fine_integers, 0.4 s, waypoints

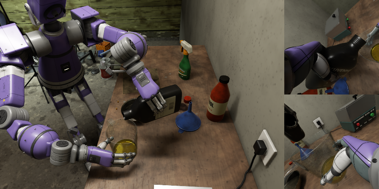R 639 -39 60, -14 88 -45, 99 16 0, 96, tips 15 -14 122, 21 110 122, 4 105 125, -13 103 122. L 672 107 219, 8 34 -94, -96 27 1, 51, tips 15 -12 124, 21 -77 126, 4 -78 126, -12 -78 122. Camera 1058 -225 706, -61 45 -65, 63 77 -6
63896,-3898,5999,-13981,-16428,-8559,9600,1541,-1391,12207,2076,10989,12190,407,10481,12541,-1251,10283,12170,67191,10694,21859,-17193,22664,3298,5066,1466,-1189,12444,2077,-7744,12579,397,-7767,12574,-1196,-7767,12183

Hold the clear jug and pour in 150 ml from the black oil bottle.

63902,-3910,6005,-13988,-16427,-8563,9142,1520,-999,12304,2051,10767,12275,419,9978,12602,-1257,10341,12171,67132,10506,22179,-17820,23524,2344,3613,1493,-4393,11745,1999,-5834,12158,391,-6657,12250,-1172,-7363,12143
